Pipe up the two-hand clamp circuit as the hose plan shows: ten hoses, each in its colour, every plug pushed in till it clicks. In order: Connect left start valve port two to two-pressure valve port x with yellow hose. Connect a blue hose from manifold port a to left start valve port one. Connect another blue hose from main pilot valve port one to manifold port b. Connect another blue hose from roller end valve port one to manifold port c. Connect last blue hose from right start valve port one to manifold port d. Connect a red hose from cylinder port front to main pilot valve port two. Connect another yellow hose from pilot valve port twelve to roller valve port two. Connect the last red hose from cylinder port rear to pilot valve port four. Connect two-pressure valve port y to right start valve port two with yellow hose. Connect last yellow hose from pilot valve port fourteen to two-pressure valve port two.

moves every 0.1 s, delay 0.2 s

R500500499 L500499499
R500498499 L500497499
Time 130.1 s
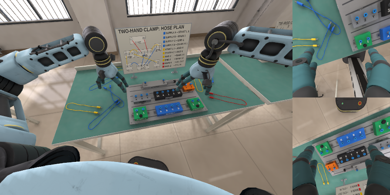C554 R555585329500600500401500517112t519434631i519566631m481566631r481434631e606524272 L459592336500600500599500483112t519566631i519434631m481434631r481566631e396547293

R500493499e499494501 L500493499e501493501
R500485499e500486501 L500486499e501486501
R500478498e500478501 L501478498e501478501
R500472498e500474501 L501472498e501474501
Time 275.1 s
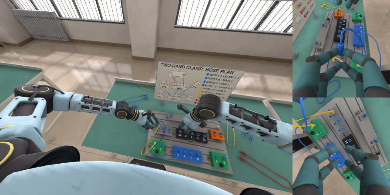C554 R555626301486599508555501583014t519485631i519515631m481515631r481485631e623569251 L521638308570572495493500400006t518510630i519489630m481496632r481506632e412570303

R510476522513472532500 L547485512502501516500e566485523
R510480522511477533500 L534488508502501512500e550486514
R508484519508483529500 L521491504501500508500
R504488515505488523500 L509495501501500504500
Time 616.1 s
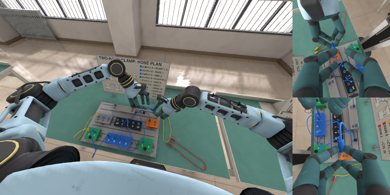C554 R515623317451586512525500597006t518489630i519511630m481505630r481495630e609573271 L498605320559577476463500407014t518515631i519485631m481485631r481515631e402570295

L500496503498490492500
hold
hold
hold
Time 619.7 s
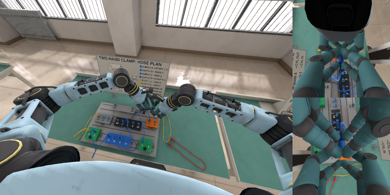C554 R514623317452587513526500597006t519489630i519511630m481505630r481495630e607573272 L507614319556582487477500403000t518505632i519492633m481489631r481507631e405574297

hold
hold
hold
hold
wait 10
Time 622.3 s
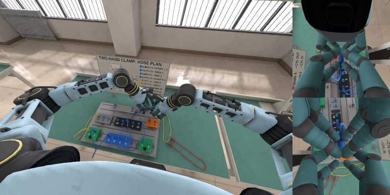C554 R514623317452587513526500597024t519479631i519519631m481517631r481483631e607573272 L507614319556582487477500403000t518504632i519493633m481491632r481508632e405574297

R515491493500500501500
R523501486502500507500m500501500r500499500e525497472
R526518477504501515500e532503454 L500500498500499501500e500496502
R526536470506501522500 L498502497501495503500
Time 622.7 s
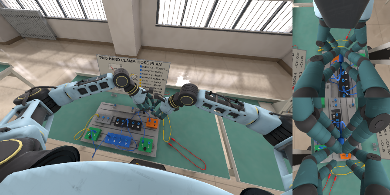C554 R519621315449585514526500597022t519481631i519519631m481518631r481482631e612572268 L507614319556581487477500403000t518504632i519493633m481491632r481508632e406574296

R523547466507502525500 L496504494501490506500
R520551466508502526500 L492508491501484509500
R519552468508502525500e505523447 L488512490501478512500
R519552472508503523500e495532449 L484516488500471516500
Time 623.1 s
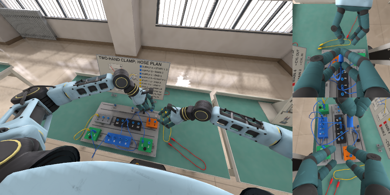C554 R526635305427566520527501596022t519481631i519519631m481519631r481481631e622576247 L505615318552585493488500401000t518504632i519493633m481491632r481508632e404572297

R518549474507503521500 L481519487499466519500
R515539478507503517500 L479521485496462520500
R511528483506503513500 L477522486494460521500
R506516490504502508500 L475524485491459520500
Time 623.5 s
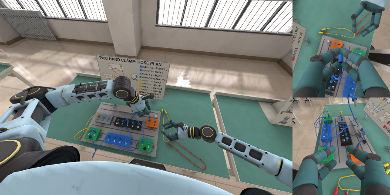C554 R532651297414545525529501596022t519481631i519519631m481519631r481481631e619588230 L500621314536593507521499402000t518504632i519493633m481491632r481508632e405573297

L473525486489459519500
R499502498 L471526485487459517500
L469528484485459515500
L466530483484459512500
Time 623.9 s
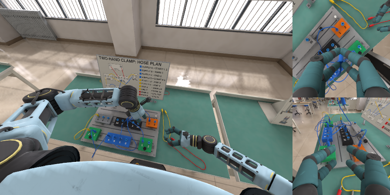C554 R534656294411535529531500595022t519481631i519519631m481519631r481481631e616592226 L490630309509599507567499425000t518504632i519493633m481491632r481508632e409578298

L465531482484458509500e484506484
L464534481484460507500
L465537481484463505500
L470540483487470502500
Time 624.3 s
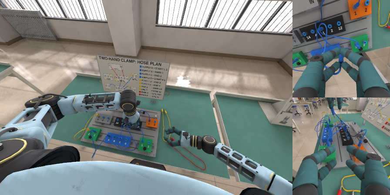C554 R534657293411535529531500595022t519481631i519519631m481519631r481481631e616592226 L478641303497599487595499469000t518504632i519493633m481491632r481508632e404581292

L477541486491478501500
L485537490494486500500
L490529493497493500500
L495518496499497500500
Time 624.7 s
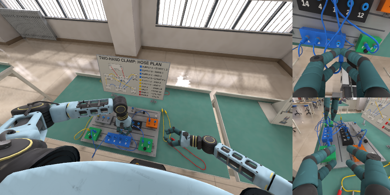C554 R534657294411535529531500595022t519481631i519519631m481519631r481481631e617592226 L469656297501596471600500504000t518504632i519493633m481491632r481508632e399583285

L498508498500499500500
hold
hold
hold
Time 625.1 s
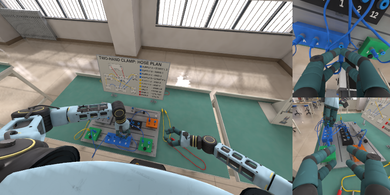C554 R534657294411535529531500595022t519481631i519519631m481519631r481481631e616592226 L467662296503595469600500509000t518504632i519493633m481491632r481508632e399584284

hold
hold
L499499500
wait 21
L500506500498500500500
L500512500497500500500
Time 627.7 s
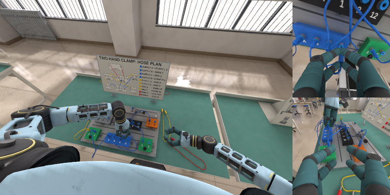C554 R534657294411535529531500595022t519481631i519519631m481519631r481481631e616592226 L467662296503595469600500509000t518504632i519493633m481491632r481508632e399584284

L500514500
L500511500
L499509500
L500507499500500500500
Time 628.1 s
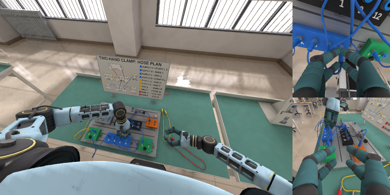C554 R534657294411535529531500595022t519481631i519519631m481519631r481481631e616592226 L467666296503594466600500509000t518504632i519493633m481491632r481508632e401586284

L500504499
hold
hold
hold
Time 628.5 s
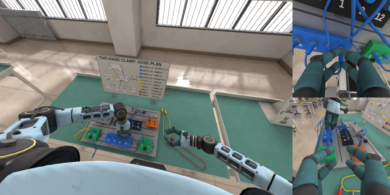C554 R534657294411535529531500595022t519481631i519519631m481519631r481481631e616592226 L467668296503594466600500508000t518504632i519493633m481491632r481508632e401587284

hold
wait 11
L500503499
L501505499
L501506499
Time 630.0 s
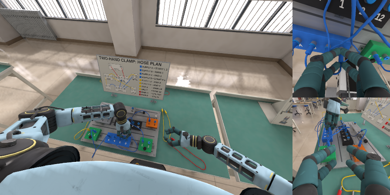C554 R534657294411535529531500595022t519481631i519519631m481519631r481481631e616592226 L467668296503594466600500509000t518504632i519493633m481491632r481508632e402587284

L500508498
L499509498
L499509499
L499510499
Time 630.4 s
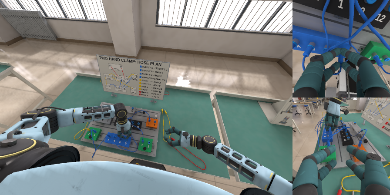C554 R534657294411535529531500595022t519481631i519519631m481519631r481481631e616592226 L467670296503594466600500508000t518504632i519493633m481491632r481508632e402588285

L499511499
L499510498
hold
hold
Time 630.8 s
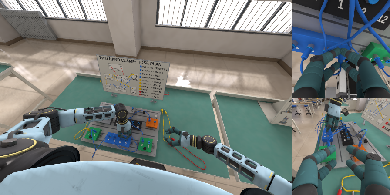C554 R534657294411535529531500595022t519481631i519519631m481519631r481481631e616592226 L467672297503594466600500508000t518504632i519493633m481490632r481508632e403589285

hold
L498507498
L498507497
L498507496
L498507496
L498507496
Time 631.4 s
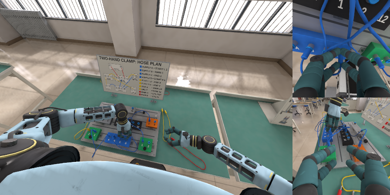C554 R534657294411535529531500595022t519481631i519519631m481519631r481481631e616592226 L467672297503594466600500508000t518504632i519493633m481490632r481508632e403589285

hold
hold
hold
hold
hold
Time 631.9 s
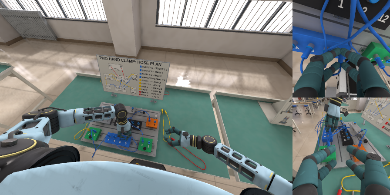C554 R534657294411535529531500595022t519481631i519519631m481519631r481481631e616592226 L467672296503594466600500509000t518504632i519493633m481490632r481508632e403589285

L497507497
L496507496
L497507495
L499507494
L499507495
L499507496
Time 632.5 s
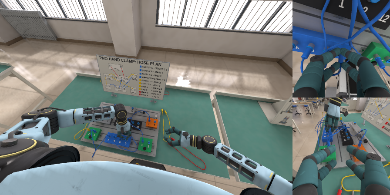C554 R534657294411535529531500595022t519481631i519519631m481519631r481481631e616592226 L466672296503594466600500509000t518504632i519493633m481490632r481508631e402588284

L498507497
hold
hold
hold
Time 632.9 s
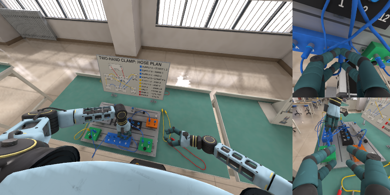C554 R534657294411535529531500595022t519481631i519519631m481519631r481481631e616592226 L467672296503594466600500509000t518504632i519493633m481490632r481508631e402589284

hold
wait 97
L498504497
L498501497
L498499497e498497502
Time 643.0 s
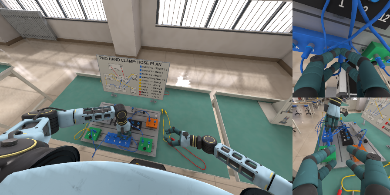C554 R534657294411535529531500595022t519481631i519519631m481519631r481481631e616592226 L467672296503594466600500509000t518504632i519493633m481490632r481508631e402589284

L499497497t500492497i500511495r500489496
L499497497t500497498i500507496m500507497r500493497
Lt500505499i500499498m500500499r500501499
Lt500510499i500493499m500495499r500506499
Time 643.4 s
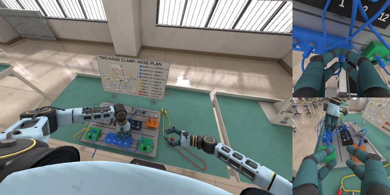C554 R534656293411535529531500595022t519481631i519519631m481519631r481481631e617591225 L467670295503594466600500509000t518504632i519493632m481491632r481508632e402587284

Lt500510499i500492499m500494499r500507499
Lt500507500i500491499m500494499r500507499
Li500493500m500494500r500503500
Li500495500
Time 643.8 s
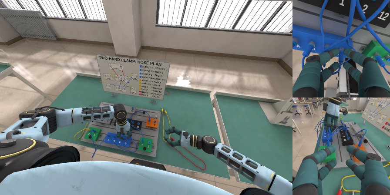C554 R534656293411535529531500595022t519481631i519519631m481519631r481481631e616591226 L467670295503594466600500509012t518514631i519486631m481487631r481514631e402587284

hold
L499499500
L499497501t500495500i500502500m500502500r500495500
Li500504500m500504500
Lt500495500r500495500
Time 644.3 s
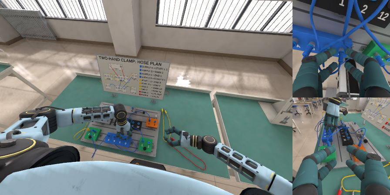C554 R534656293411535529531500595022t519481631i519519631m481519631r481481631e616591226 L467670295503594466600500508016t518515631i519482631m481484631r481515631e402587284

Lt500495500i500504500m500504500r500495500
L500500500t500495500i500504500m500504500r500495500
Lt500495500i500504500r500495500
Lt500495500i500504501m500504501r500495500
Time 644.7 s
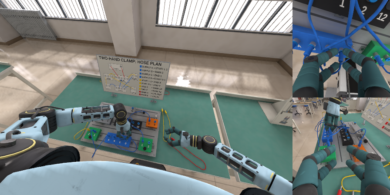C554 R534656294411535529531500595022t519481631i519519631m481519631r481481631e616591226 L466670296503594466600500509004t518508631i519488631m481489631r481509631e402587285

Lt500495500i500504501m500504500r500494500
Lt500495500i500504500m500505500r500493499
Li500506500m500502499r500497499
Li500507499
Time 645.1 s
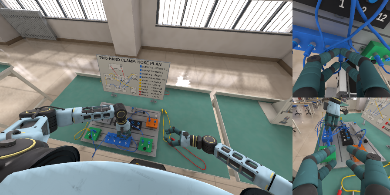C554 R534656294411535529531500595022t519481631i519519631m481519631r481481631e616591226 L467669296503594466600500509000t518504632i519490632m481490632r481507633e402587285

Li500508499
Li500509498
Lt500491496i500513494m500511496r500488495
L499502499t500480487i500529481m500528484r500471482
L499504499t500469477i500542464m500542468r500458465
L499506499t500465471i500547454m500547457r500453454
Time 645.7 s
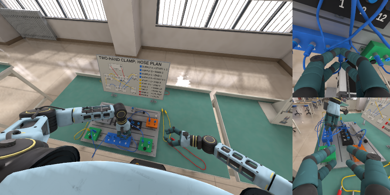C554 R534656294411535529531500595022t519481631i519519631m481519631r481481631e616591226 L467670296503594466600500509000t518502632i519492632m481490632r481507632e402587285

L499508499t500467472
L499509499t501467473
L499510499r500454455
L499510499t501468474
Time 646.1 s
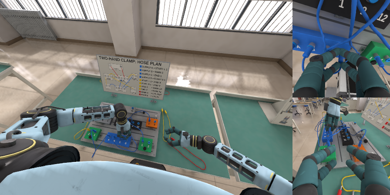C554 R534656294411535529531500595022t519481631i519519631m481519631r481481631e616592226 L467671296503594466600500508000t518501631i519492632m481491631r481506632e402588285

Lt500468474
hold
hold
hold
hold
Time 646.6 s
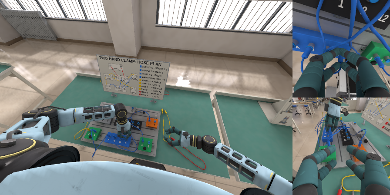C554 R534656294411535529531500595022t519481631i519519631m481519631r481481631e616592227 L467671297503594465600500509000t518501631i519492632m481491631r481506632e402588286

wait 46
Lm500545458
hold
Lm500545459
hold
hold
hold
hold
hold
hold
hold
L498506499
L498503499
L498500499
L498499498i500546455m500544460r500455456
L498500498t500477483i500538469m500536473r500463470
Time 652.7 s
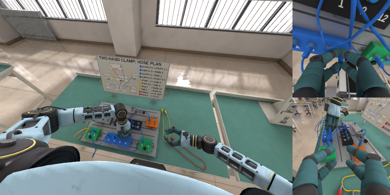C554 R534656294411535529531500595022t519481631i519519631m481519631r481481631e616591226 L467670297503594465600500508000t518501631i519492632m481492631r481506631e402588285

Lt500497495i500515490m500514492r500486491
Lt500512500i500495498m500496500r500506499
Lt500513500i500492499m500493500r500509499
L499501499m500492501r500509500
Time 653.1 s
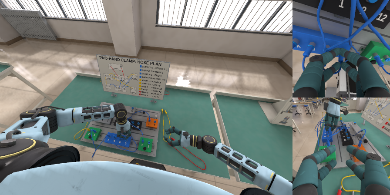C554 R534656294411535529531500595022t519481631i519519631m481519631r481481631e616591226 L467670296503594466600500509000t518505630i519493631m481491630r481508631e402587285

Lt500505501m500493501
Lm500494501r500502501
R500500499500499500500
R499500499499495497500 Lr500499500
